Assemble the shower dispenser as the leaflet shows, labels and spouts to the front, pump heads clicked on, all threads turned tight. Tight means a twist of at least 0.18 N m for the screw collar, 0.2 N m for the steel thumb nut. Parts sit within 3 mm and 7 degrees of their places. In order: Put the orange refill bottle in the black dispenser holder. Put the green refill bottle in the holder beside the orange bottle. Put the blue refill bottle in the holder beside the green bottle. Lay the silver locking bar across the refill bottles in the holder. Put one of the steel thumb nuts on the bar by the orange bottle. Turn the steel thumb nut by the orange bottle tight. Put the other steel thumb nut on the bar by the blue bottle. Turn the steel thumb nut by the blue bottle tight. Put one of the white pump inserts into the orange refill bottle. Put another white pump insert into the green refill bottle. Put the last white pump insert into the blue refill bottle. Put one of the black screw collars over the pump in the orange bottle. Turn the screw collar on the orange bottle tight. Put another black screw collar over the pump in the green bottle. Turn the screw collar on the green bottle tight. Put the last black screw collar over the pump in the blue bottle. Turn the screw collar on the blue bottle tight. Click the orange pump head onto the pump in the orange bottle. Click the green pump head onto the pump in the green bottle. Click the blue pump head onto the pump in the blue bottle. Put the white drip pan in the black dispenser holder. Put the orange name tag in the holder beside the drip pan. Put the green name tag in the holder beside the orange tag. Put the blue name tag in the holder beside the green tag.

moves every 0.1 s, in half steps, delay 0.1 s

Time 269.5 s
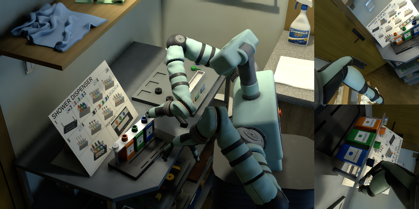C538 R487801625480557580403499476009t510523605i514553604m506537554e515741663 L512753507500600500599500485080t513510603i518411604m503410605e576756464

R503496503500530500500
R503494503499532498500
R503496503499530498500t510536482m500500499
R503496503500520500500
hold
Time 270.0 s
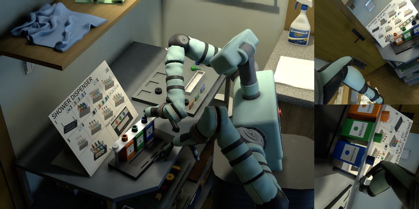C538 R487801626501558582400499502007t511526604i513553605m506538553e517734651 L513752508500600500599500485080t513510603i518411604m503410605e576756464

Rt508532484i505470484
hold
Rt506525490i504476489
Rt502509498i501491498
Rt500499500i500501500
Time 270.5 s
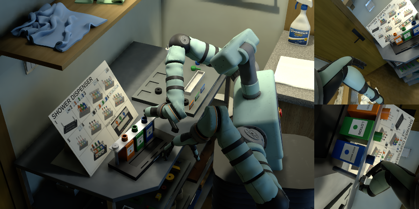C538 R487801626502558582400499503008t510525604i513554605m506537552e517734651 L513752508500600500599500485080t513510603i518411604m503410605e576756464

Ri500501500
Rt501500499i500502500
R503496497t501500499i500502500
Rt502496500i501505500m500500502
Rt502496500i500506500m500500505
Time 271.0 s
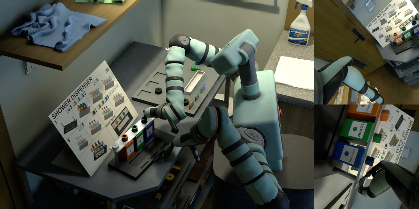C538 R487801625502557582400499503015t510520604i513558605m506537553e517734650 L513753507500600500599500485080t513510603i518411604m503410605e576756464

Rt503496501i500504500m500499507
Rt501498501i499501500m500499506
Rt501500500m500500505
Rt500501500
hold
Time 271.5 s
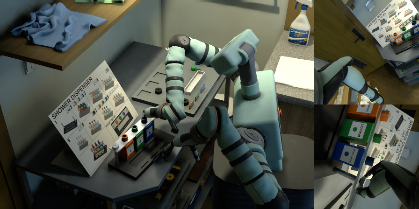C538 R487801625502557582400499503019t512517604i513561605m506537561e517734651 L513753507500600500599500485080t513510603i518411604m503410605e576756464

hold
R504486492500494500500
R504478483499488498500
R507480486499482498500
R508488494500476500500
R508494501500472500500e491522536
